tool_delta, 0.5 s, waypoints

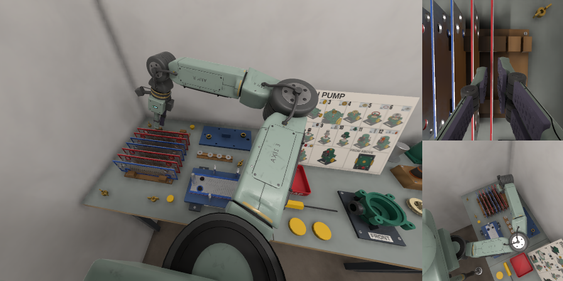R -225 392 457, -34 94 5, 16 0 99, 13. Base. Camera 519, 0 74 67, 100 0 0

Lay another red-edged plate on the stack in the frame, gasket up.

R483499542500500501500 B500500500
